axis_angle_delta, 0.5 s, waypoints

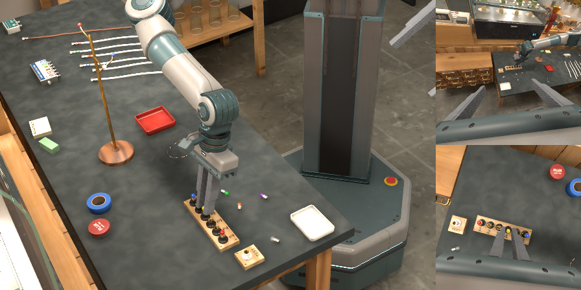R 723 -207 849, 17 -15 -97, -62 -79 1, 18. L 624 215 1207, 28 -68 -68, -77 -58 26, 128. Camera 1711 185 1898, -73 -26 -64, -27 96 -8

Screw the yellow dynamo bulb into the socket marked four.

right position: 0.3 -0.2 0.1; rotation: 0.22 0.39 0.89 27.9
left position: 0.0 0.0 0.0; rotation: 0.74 -0.67 0.03 0.1
